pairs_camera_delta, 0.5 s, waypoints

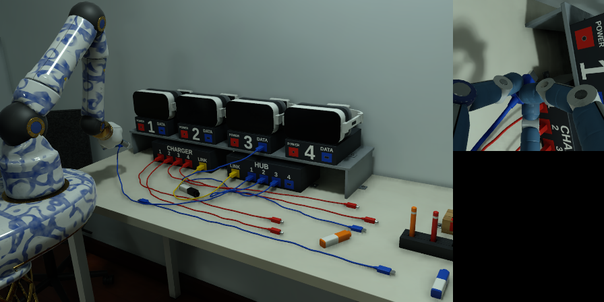R -383 -32 1679, 12 21 97, 85 -52 1, 5, tips 0 -14 145, -1 0 137, -12 10 146. Base. Camera 612, -6 -94 -33

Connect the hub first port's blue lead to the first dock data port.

position x=+47 y=-18 z=+1 rotation rx=+1.5 ry=+14.4 rz=+4.9 grip=-4 thumb thumb_x=+0 thumb_y=+12 thumb_z=-7 index index_x=+0 index_y=+0 index_z=+1 middle middle_x=+12 middle_y=-18 middle_z=-10 | base forward=+0 left=+0 turn_left=+0.0
